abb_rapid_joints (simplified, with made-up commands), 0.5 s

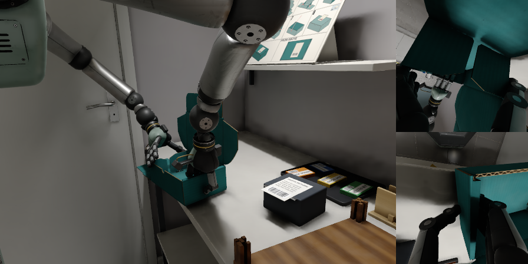R joints 76 27 -113 98 -48 -16 61, 468 -58 821, 8 22 -97, -8 97 22, 4, tips 0 -9 142, 23 12 145, 0 12 145, -23 12 146. L joints 59 57 -106 93 -14 25 -32, 467 152 848, 10 -81 -58, 93 29 -24, 126, tips 0 93 134, 23 -91 135, 0 -91 136, -23 -90 136. Torso joints 833. Base. Camera 113 -671 1186, 47 84 -26, 86 -50 -6
T_ROB_R: MoveAbsJ [75.9,27.3,-113.4,98.0,-47.6,-15.6,61.0], v10, fine, tool0;
T_ROB_R: g_MoveTo 3.6;
T_ROB_R: Set_thumb [0.0,-9.4,141.7];
T_ROB_R: Set_index [23.0,12.4,145.0];
T_ROB_R: Set_middle [0.0,11.9,145.5];
T_ROB_R: Set_ring [-23.0,11.9,145.6];
T_ROB_L: MoveAbsJ [59.5,57.5,-105.8,93.2,-14.4,25.2,-32.1], v10, fine, tool0;
T_ROB_L: g_MoveTo 126.1;
T_ROB_L: Set_thumb [0.0,92.8,133.7];
T_ROB_L: Set_index [23.0,-91.4,135.5];
T_ROB_L: Set_middle [0.0,-90.7,136.0];
T_ROB_L: Set_ring [-23.0,-90.4,136.3];
Set_torso [832.8];
Set_base [0.0,0.0,0.0];

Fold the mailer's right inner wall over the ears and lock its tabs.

T_ROB_R: MoveAbsJ [76.9,13.1,-114.6,90.7,-64.4,-19.4,74.3], v150, fine, tool0;
T_ROB_R: g_MoveTo 0.0;
T_ROB_R: Set_thumb [0.0,4.6,135.3];
T_ROB_R: Set_index [23.0,4.7,141.7];
T_ROB_R: Set_middle [0.0,1.7,141.3];
T_ROB_R: Set_ring [-23.0,1.6,140.9];
T_ROB_L: MoveAbsJ [59.3,57.3,-105.8,93.2,-14.2,25.1,-32.2], v10, fine, tool0;
T_ROB_L: Set_thumb [0.0,91.4,134.7];
T_ROB_L: Set_index [23.0,-87.9,137.7];
T_ROB_L: Set_middle [0.0,-90.6,136.1];
T_ROB_L: Set_ring [-23.0,-90.7,136.1];
